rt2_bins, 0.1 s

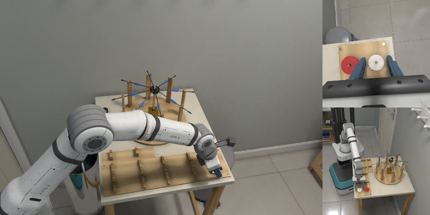R 759 -104 21, 42 -14 -90, -33 -94 -1, 50. Camera 235 -482 880, 40 61 -69, 87 -50 6

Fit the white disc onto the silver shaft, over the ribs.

0 128 128 128 128 128 128 182
